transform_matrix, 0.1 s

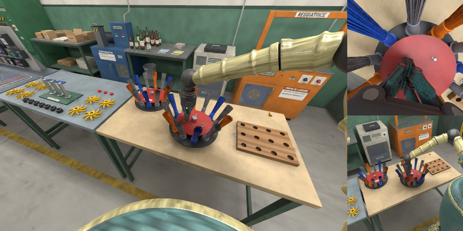R 694 108 127, 0 0 -100, 27 -96 0, 0. Base. Camera 132 23 627, 72 21 -67, 28 -96 0
matrix: 0.963 0.269 -0.001 0.694 0.269 -0.963 0.001 0.108 -0.001 -0.001 -1.000 0.127; gripper: 0.000
base: 0.000 0.000 0.000

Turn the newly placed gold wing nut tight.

matrix: 0.963 0.271 0.002 0.656 0.271 -0.963 -0.001 0.089 0.002 0.001 -1.000 0.127
